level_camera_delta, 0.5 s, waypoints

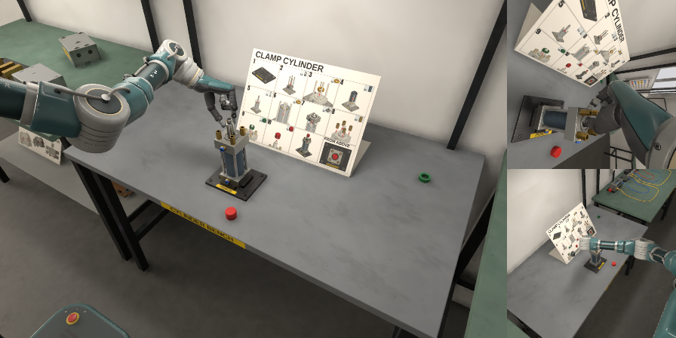R -102 573 829, 23 87 -44, 89 0 46, 5, tips 15 32 124, 16 60 126, 7 45 63, -10 43 56, -22 42 51. Base. Camera 771, -4 67 74, 100 6 0

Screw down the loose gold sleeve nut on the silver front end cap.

R498500498500402499504t500498501i499505500m500498504r500498504l501498505 B501500500
